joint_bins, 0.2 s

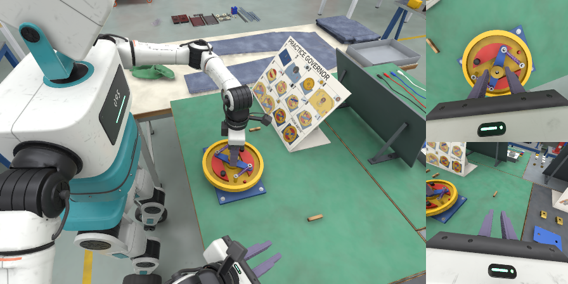R joints -4 58 11 124 -110 60 -6, 499 -301 157, 69 40 -60, 50 -86 0, 21. L joints 79 17 -81 92 -101 96 68, 452 34 85, 1 0 -100, -9 -100 0, 47. Torso joints 393. Base. Camera 359 -446 735, 3 65 -76, 100 -5 0

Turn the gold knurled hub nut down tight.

128 128 128 128 128 128 128 43 125 127 132 127 125 132 211 94 128 128 128 128
